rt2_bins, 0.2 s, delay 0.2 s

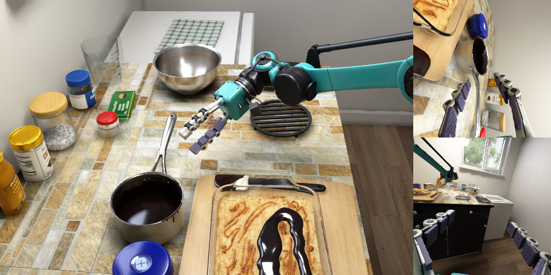R 578 -84 159, 33 94 -7, 94 -33 -6, 116. L 334 841 140, -65 66 -38, -30 24 92, 58. Camera -459 692 799, 77 11 -63, 11 -99 -4

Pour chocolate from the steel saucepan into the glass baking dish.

0 128 128 128 128 128 128 0 128 130 125 128 128 128 128
